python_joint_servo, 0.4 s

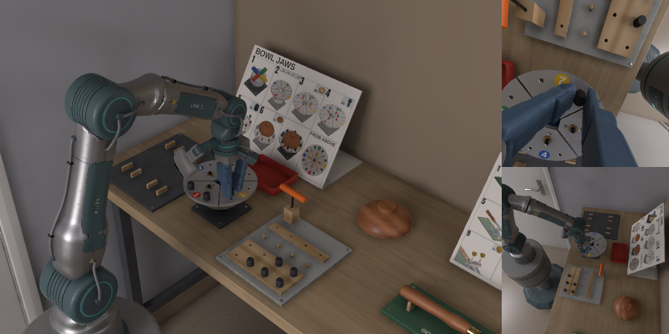R joints 38 12 109 0 59 -86, 400 -287 120, 0 0 -100, -75 67 0, 16. Torso joints 75. Base. Camera -977 -443 1202, 81 6 -59, 6 -100 -1
arm.servo_j([0.662, 0.216, 1.901, 0.007, 1.022, -1.509])
arm.gripper.move(0.016)
torso.move(0.075)
base.move(0.000, 0.000, 0.000)

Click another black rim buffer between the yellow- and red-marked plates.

arm.servo_j([0.670, 0.245, 1.898, 0.027, 1.018, -1.528])
arm.gripper.move(0.000)
